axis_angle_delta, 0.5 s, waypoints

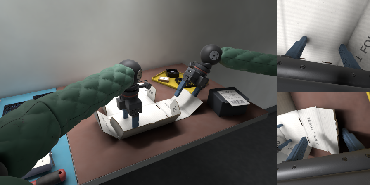R 812 2 861, -1 54 -84, 2 -84 -54, 85. L 779 273 835, 0 0 -100, -100 -1 0, 80. Base. Camera 218 493 1317, 79 -36 -50, -42 -91 0

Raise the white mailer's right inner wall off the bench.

right position: 0.0 0.9 0.1; rotation: 1.00 0.08 0.00 5.1
left position: 0.0 0.0 -0.8; rotation: -0.91 0.37 0.21 0.1
base: 0.0 0.0 0.0
